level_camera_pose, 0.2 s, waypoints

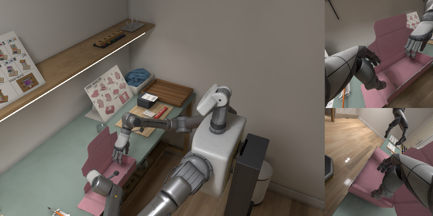R -204 1245 1252, -1 100 -2, -43 -3 -90, 71, tips 12 8 134, 25 95 135, 6 96 136, -11 95 132. L -290 1191 1024, 14 90 42, 76 17 -62, 63, tips 12 -12 134, 24 -90 135, 7 -90 135, -11 -91 132. Base. Camera 2171, 1 58 82, 100 -2 0
R449811563499600498457497410071t500500500i500500500m500500500r500500500 L427798506514590542576517438063t500500500i500500500m500500500r500500500 B500500500

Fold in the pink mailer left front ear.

R448818558500600499458499409074t499498500i500502500r500502500 L433803506518590540575514435063
